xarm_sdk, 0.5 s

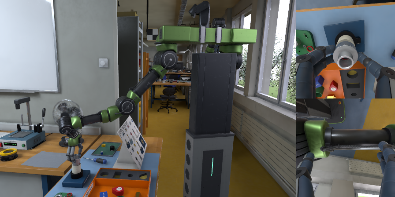R 236 -244 1625, 0 0 -100, 100 0 0, 126, tips 0 -75 145, 12 74 147, -12 74 147. L 19 775 990, 0 1 -100, 90 -44 -1, 42, tips 0 31 145, 12 -28 146, -12 -28 146. Base. Camera -1138 555 1558, 97 -18 -18, -18 -98 1
right.set_servo_cartesian([235.6, -244.2, 1625.4, -179.9, 0.1, 90.0])
right.set_gripper_position(850)
right.move_thumb(0.0, -75.2, 145.4)
right.move_index(11.5, 73.7, 146.7)
right.move_middle(-11.5, 73.7, 146.7)
left.set_servo_cartesian([19.5, 775.0, 990.4, -179.6, -0.2, 64.0])
left.set_gripper_position(280)
left.move_thumb(0.0, 30.6, 144.8)
left.move_index(11.5, -28.1, 146.4)
left.move_middle(-11.5, -28.0, 146.2)
base.move(0.0, 0.0, 0.0)

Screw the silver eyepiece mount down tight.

right.set_servo_cartesian([235.7, -244.1, 1625.4, -179.9, 0.1, 90.0])
right.move_thumb(0.0, -74.5, 145.7)
left.set_servo_cartesian([19.4, 775.4, 990.2, -180.1, 0.0, 103.0])
left.set_gripper_position(327)
left.move_thumb(0.0, 34.0, 144.7)
left.move_index(11.5, -32.6, 146.3)
left.move_middle(-11.5, -32.5, 146.1)
base.move(0.0, 0.2, 0.0)
